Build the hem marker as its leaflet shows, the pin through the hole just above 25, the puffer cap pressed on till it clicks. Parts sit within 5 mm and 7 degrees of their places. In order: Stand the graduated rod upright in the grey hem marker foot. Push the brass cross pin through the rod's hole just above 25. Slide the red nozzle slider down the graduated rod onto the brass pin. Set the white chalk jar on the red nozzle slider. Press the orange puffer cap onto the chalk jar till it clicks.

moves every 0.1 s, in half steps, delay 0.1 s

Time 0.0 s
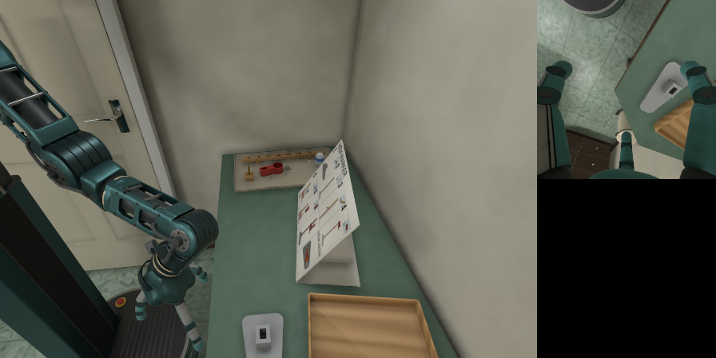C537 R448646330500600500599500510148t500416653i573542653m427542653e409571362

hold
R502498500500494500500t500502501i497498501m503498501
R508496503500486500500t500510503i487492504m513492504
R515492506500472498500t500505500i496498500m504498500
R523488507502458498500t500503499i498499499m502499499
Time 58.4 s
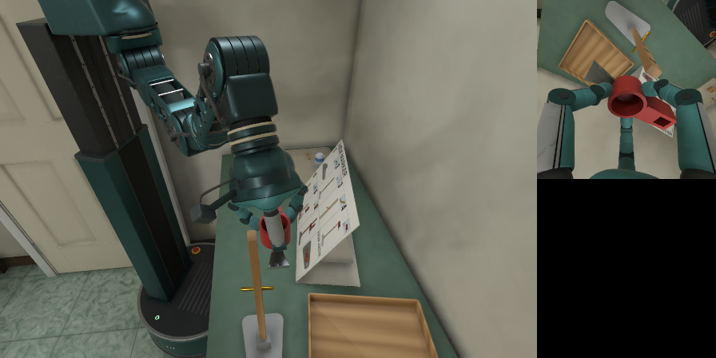C537 R499583329512598513484489598043t500471651i527515651m475514651e461566381

Ri466476478m533479479
Ri466476478m533479479
R498500500i466476478m533479479
R493502495498500500500i466476478m533479479
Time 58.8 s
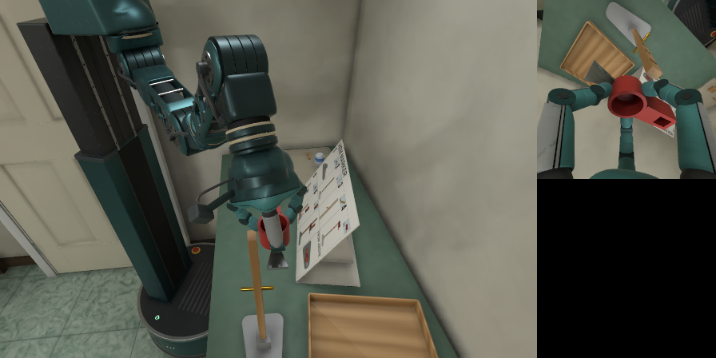C537 R499583329512598513484489598043t500471651i527515651m475514651e460566381

R487506488i466476478m533479479
R481510480498500502500i467476478m533479479
R476512473i467476477m533479479
R471512470498502502500i467476477m533479479
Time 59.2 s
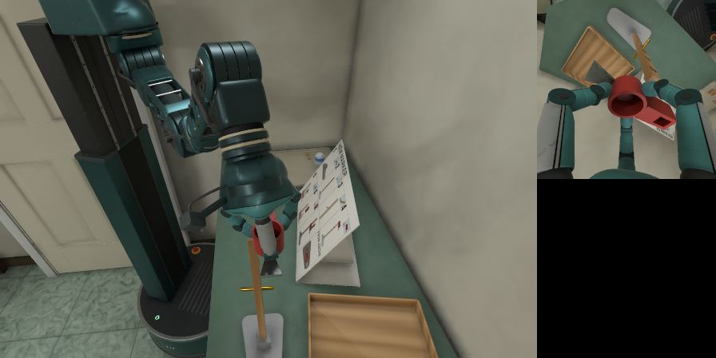C537 R496585326511599512484490598043t500471651i527515651m475514651e459567380

R471514470498502502500i466476477m533479479
R476512477498500502500i466476477m533479479
R484508485i467476477m533479479
R492502493i467476477m533479479
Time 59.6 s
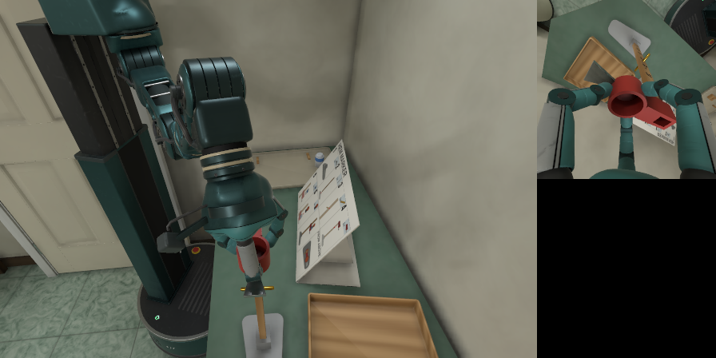C537 R491587320509599511485490598043t500471651i527515651m475514651e456566378

Ri467476477m533479479
R500500500i467476477m532479479
Ri467475477m532479479
Ri467475477m532479479
R500502500i467475477m532479479
R500504500500502500500i467475477m532479479
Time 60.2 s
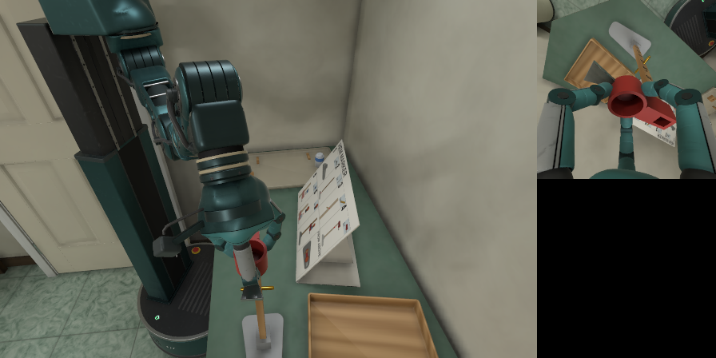C537 R490588319509599511485490598043t500471651i527515651m475514651e455566377

R500510500i467475477m532479479
R500512502i467475477m532479479
R500514502i467475477m532479479
R500512500i467475477m532479479
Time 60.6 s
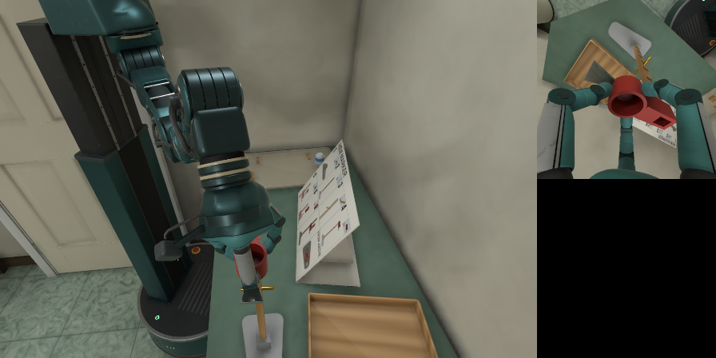C537 R490590319509599511486490598043t500471651i527515651m475514651e455568377

R500508500i467475477m532479479
Ri467475477m532479479
Ri467475477m532479479
Ri467475477m532479480
R500502500i467475477m532479480
R500520500i467475477m532479480
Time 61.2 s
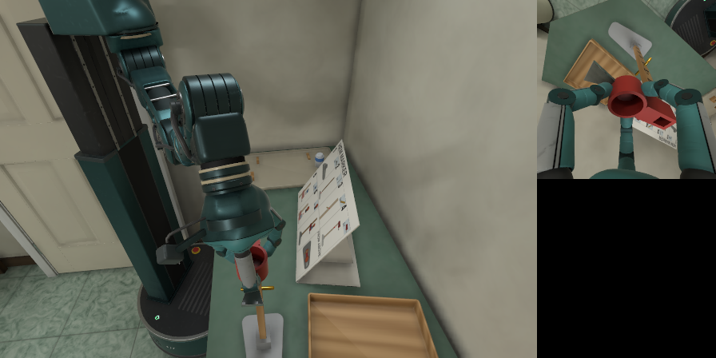C537 R490591319510599511486490598043t500471651i527515651m475514651e455569378

R500540500i467475477m532479480
R500562500i467475477m532479480
R498576500i467475477m532479480
R498586500t500528487i467475477m532479480
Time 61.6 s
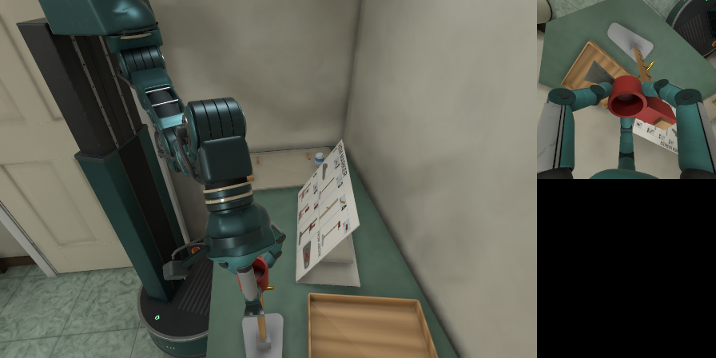C537 R490601319509599511486490598043t500471651i527515651m475514651e454575379

R498586498502498500500i467475477m532479480
R500584498i467475477m532479480
R498582498i467475477m532479480
R498570500i467475477m531479480
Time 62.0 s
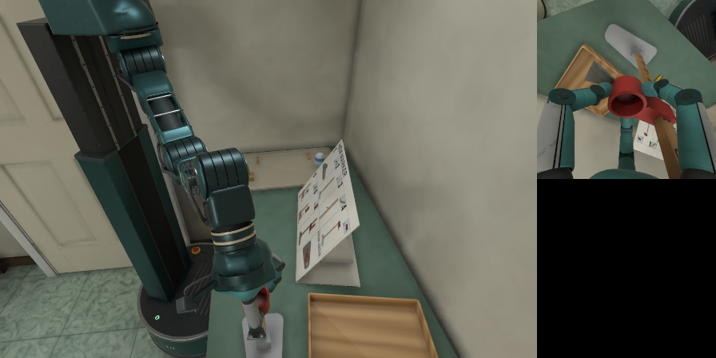C537 R490618319509599512485489598043t500471651i527515651m475514651e452585381

R498554500t500527487i467475477m531479480
R500534500i467475477m531479480
R500522500i467475477m531479480
R500508500i467475477m531479480
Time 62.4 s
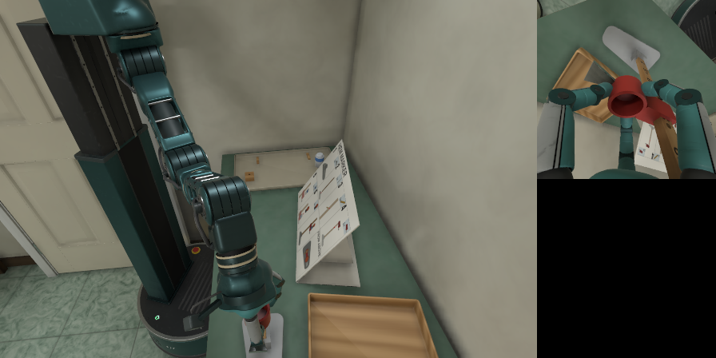C537 R490629319509599512485489598043t500471651i527515651m475514651e451591384

Rt500528487i467475477m531479480
Ri467475477m531479480
Ri467475477m531479480
Rt500521491i473481485m524484487
Rt500507498i490492497m509494497
Rt500499500i500500501m500500501
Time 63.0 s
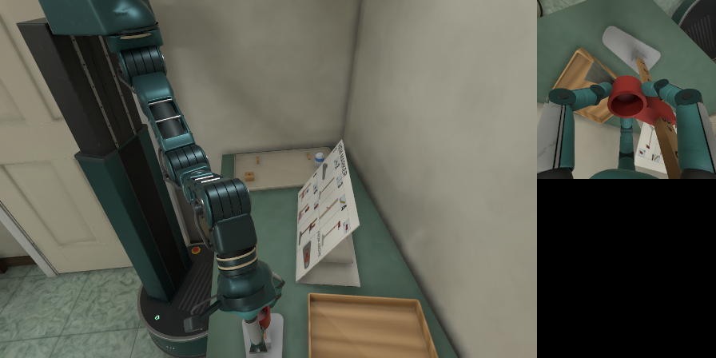C537 R490629319510599512485489598043t500470651i527515651m475515651e451591384

Rt500499500i501500500m499500500
Rt500499500i501501500m499501500
Rt500499499i501501499m499501499
Rt500495500i505503500m494503500
Rt500492500i506503500m493504500
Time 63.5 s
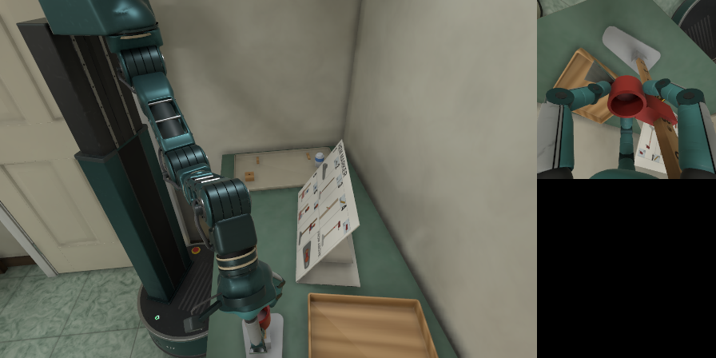C537 R490629319509599512485489598049t500467651i529517652m472516651e451591384

Rt500494501m494503501
hold
Rt500497501i502501501m497502501
R500496498
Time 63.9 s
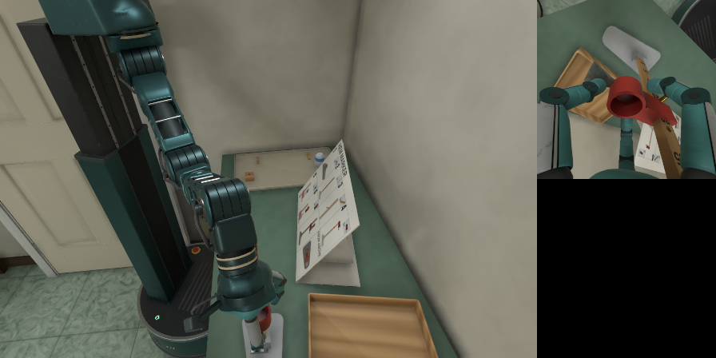C537 R490629319510599512485490598062t500461652i534520652m466520652e451592384

R502490498t500497500i503502500m497502500
R501478496t500497500m497502500
R501466496
R507454496498496498500
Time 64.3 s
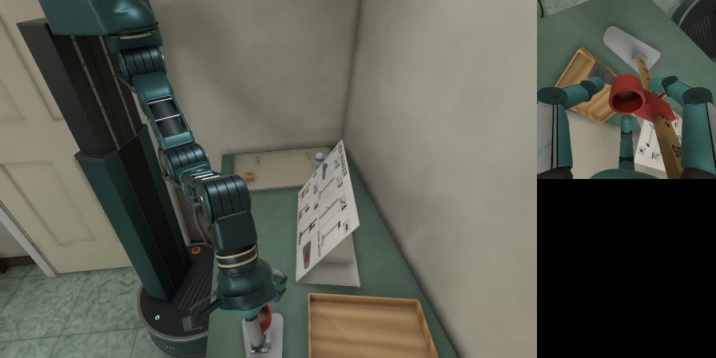C537 R490626318510599512485490598069t500457652i537521652m463521652e451590383

R520448498496492499500
R546448496489484498500
R573452498484478500500t500501500i499499500m501499500
R594460508480472500500i500500501m501500500
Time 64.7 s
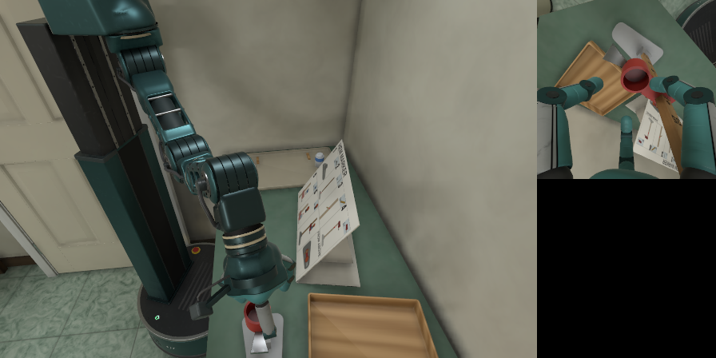C537 R496616317510599508477495597071t500456652i538522652m462522652e454584382

R601464521480470500500t500500501
R599476540486470503500t500501500
R590484556493472506500i499499500m501499500
R576496575502478510500
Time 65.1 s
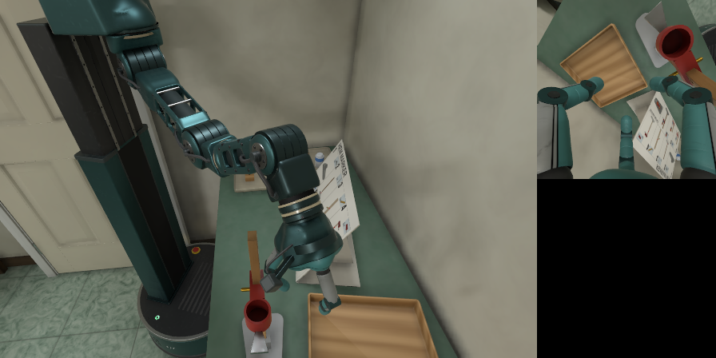C537 R516610322507600498457505590070t500457653i538522653m463522653e464578386

R561508591509482512500
R547516600514486515500t500501500
R535516605516488517500i498499500m501499500
R527516607516490519500t500504500i494496499m506497499
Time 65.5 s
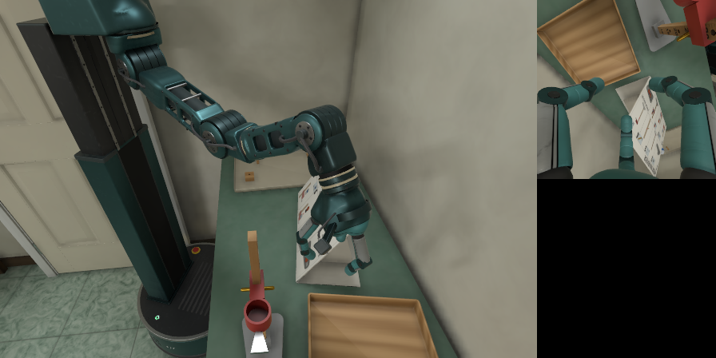C537 R527611341498600505446495584068t500458652i537521653m464521653e473577394

R522514610516492519500t500501500i498499500m501499500
R520512610516492519500
R518508611514490517500i502501500
R519506613514490517500
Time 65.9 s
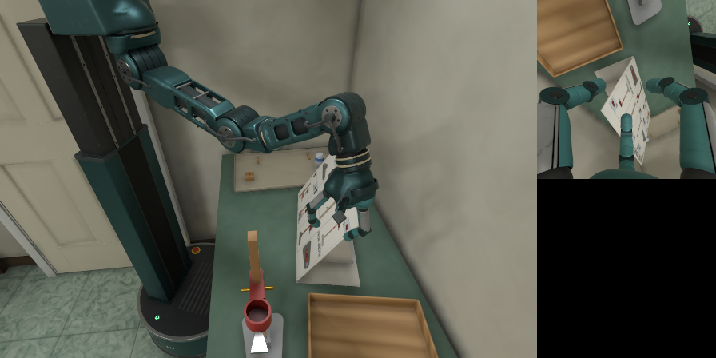C537 R532614364484598515443479579063t500460652i534520653m466520652e480578403

R519502613512488516500
R519500613511486514500
R518498611509486512500t500501500i499499500m501499500
R518498611507484513500i499500500m501500500
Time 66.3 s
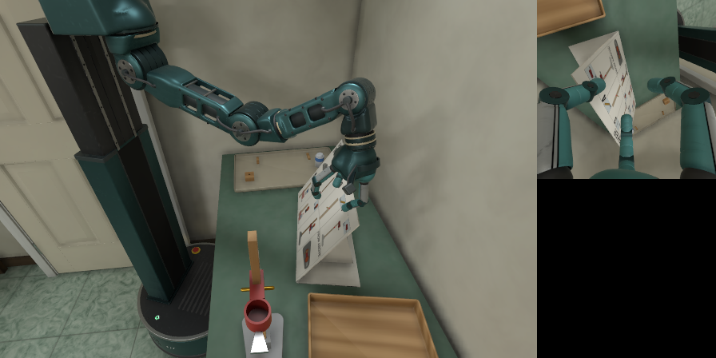C537 R535615387472594520439467572064t500460652i535520653m465520652e485580414

R521496612506482511500
R523496614506480507500
R522496612505480503500
R522496612502478502500
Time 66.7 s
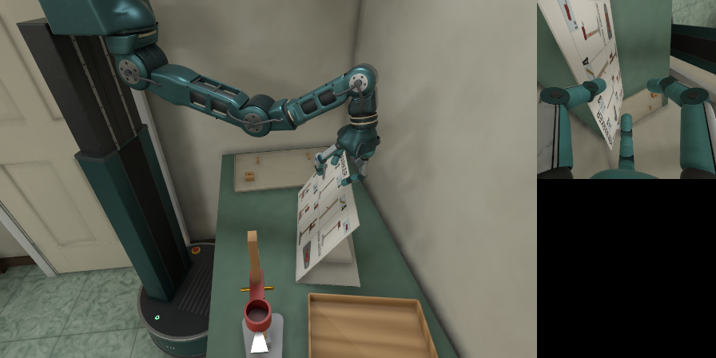C537 R539614410464591519432460562063t500460652i534520653m466520652e490581426

R522498612502476502500
R522500612502476500500
R524500611503476495500
R522502612503474493500
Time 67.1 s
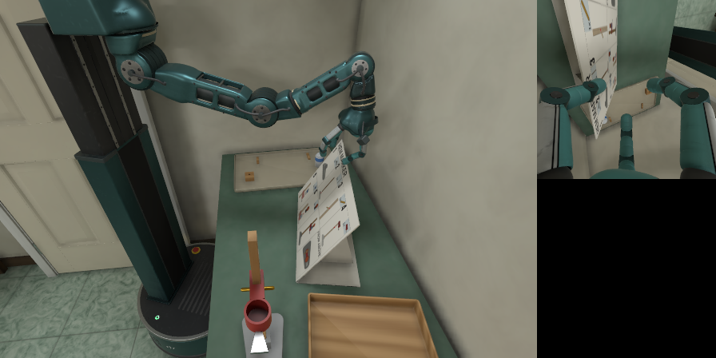C537 R544613433461591514423459549063t500460652i534520653m466520652e493581439

R522504612502474491500
R521508612502476489500
R521510612502476489500
R519514613501476487500
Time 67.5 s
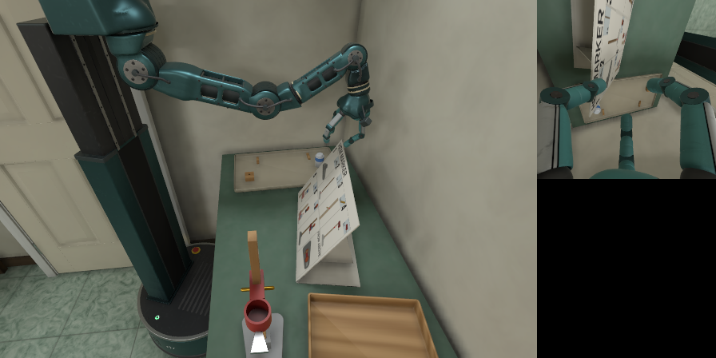C537 R548615456465593508413464534063t500460652i534520653m466520652e494582453

R516514611503478485500
R514518610505480485500
R512518610505480485500
R508522611507480484500
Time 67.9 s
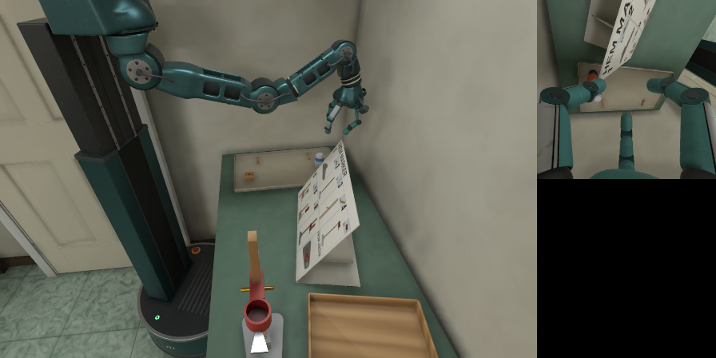C537 R552618479473596505406472519063t500460652i534520653m466520652e492583466

R506524611508482482500
R504526610508482482500
R501528608509484484500
R497530607511486483500
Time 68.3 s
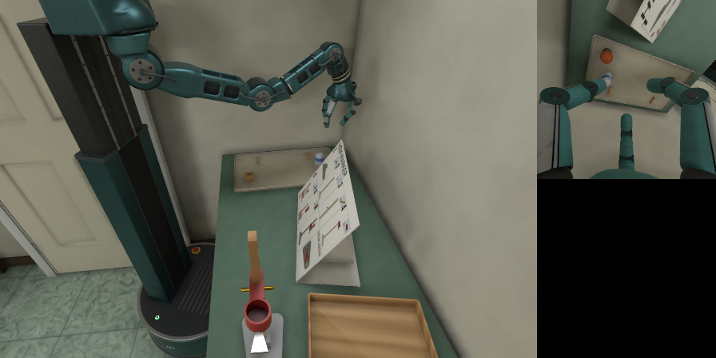C537 R553623502484598507402483505063t500460652i534520653m466520652e488586476

R493532608513486483500
R488532605513486483500
R488528597511488485500
R488522574510490488500
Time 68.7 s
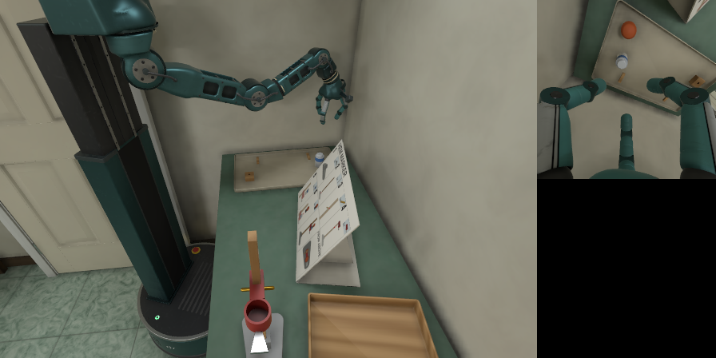C537 R552630524494599513400495494063t500460652i534520653m466520652e482590485

R490514549508494492500
R495508524
hold
hold
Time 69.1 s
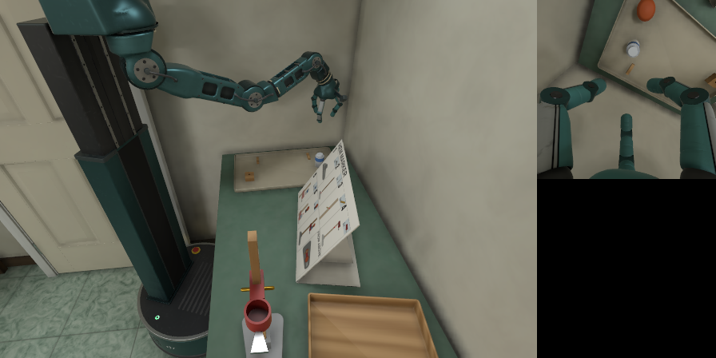C537 R551632533498598517400500490063t500460652i534520653m466520652e479592489

hold
R500502498
R500512498e500516500
R500528500e500530500
R500542500e500544500
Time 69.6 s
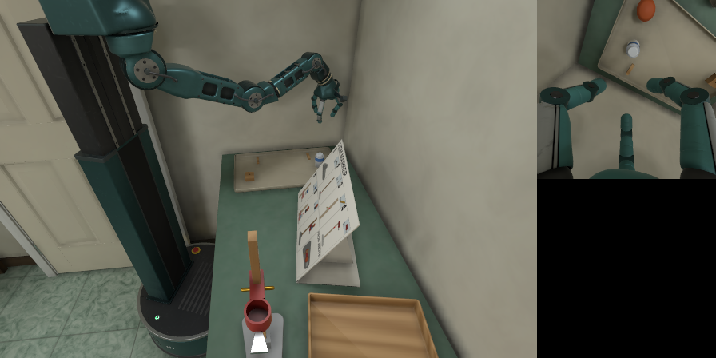C537 R551633533498598518400500490063t500460652i534520653m466520652e479593489

R502552500e498548500
R500558500e498552498
R500556500e498550498
R500546500e498548500
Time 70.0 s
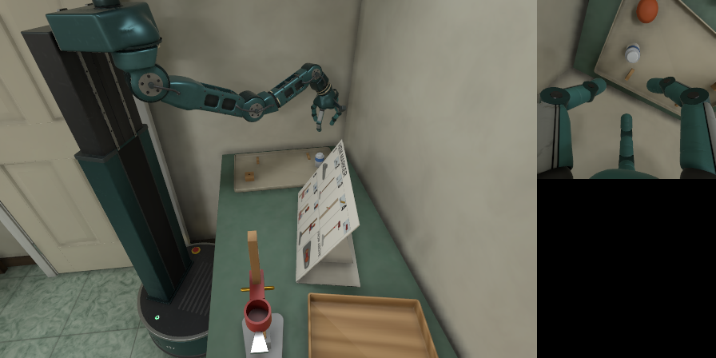C537 R551644533498598517400499490063t500460652i534520653m466520652e479603489

R500546500e498548500
R500546500e498548500
R500546500e498548500
R500546500e498548500
